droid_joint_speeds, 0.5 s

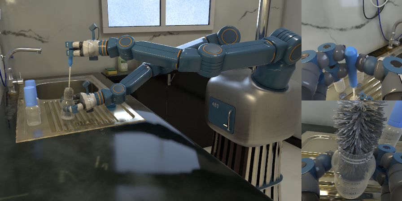R joints 25 98 58 44 -29 -29 29, 830 -164 51, 99 0 -11, 0 -100 6, 41, tips 0 -31 115, 15 32 117, -16 34 117. L joints 3 98 92 46 19 -15 -44, 794 -155 282, 86 -52 -1, -52 -85 -4, 9, tips 0 16 106, 17 -16 108, -14 -16 108. Torso joints 192. Camera 950 920 402, -40 -87 -30, -91 42 0

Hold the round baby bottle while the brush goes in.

[0.00, 0.00, 0.00, 0.00, 0.00, 0.00, 0.00, 0.77, 0.000, 0.000, 0.000, 0.000, 0.000, 0.000, 0.000, 0.000, 0.000, -0.01, 0.02, 0.01, -0.02, -0.02, 0.01, 0.01, 1.00, 0.000, 0.011, 0.010, 0.001, -0.010, 0.006, -0.001, -0.011, 0.009, 0.000]
